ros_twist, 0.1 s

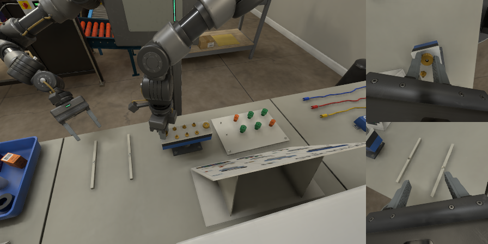R 470 -250 915, 53 55 -65, 71 -71 -1, 72. L 490 34 924, -1 0 -100, -97 24 0, 24. Camera 867 91 1429, -64 2 -76, 2 100 0

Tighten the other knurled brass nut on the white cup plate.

right_twist: {linear: {x: 0.000, y: 0.000, z: 0.000}, angular: {x: 0.00, y: 0.00, z: 0.00}}
right_gripper: {position: 0.072}
left_twist: {linear: {x: 0.000, y: 0.000, z: 0.000}, angular: {x: -0.03, y: 0.02, z: -1.99}}
left_gripper: {position: 0.000}
